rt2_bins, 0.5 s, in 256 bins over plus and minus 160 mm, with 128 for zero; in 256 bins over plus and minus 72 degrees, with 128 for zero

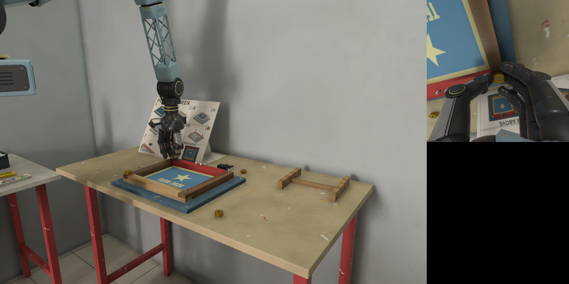R 645 231 67, 0 2 -100, -6 100 2, 20, tips 0 -20 175, 30 14 176, 0 23 179, -30 12 176. Camera 169 -948 433, 48 84 -25, 86 -50 -2

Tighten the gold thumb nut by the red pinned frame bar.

0 129 128 129 128 128 159 220 128 124 129 128 128 128 128 136 130 128 128 128
